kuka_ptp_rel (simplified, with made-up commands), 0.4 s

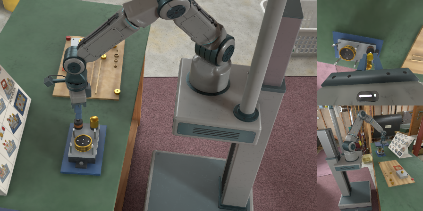R joints -54 38 -33 105 28 45 -13, 494 249 121, 0 0 -100, 34 -94 0, 19. Torso joints 511. Base. Camera 195 1416 1286, 2 -73 -68, -99 -10 8

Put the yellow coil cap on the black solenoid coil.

PTP_REL {A1 0.33, A2 0.47, A3 0.37, A4 0.07, A5 0.30, A6 -0.53, A7 -0.28}
GRIP(16.1)
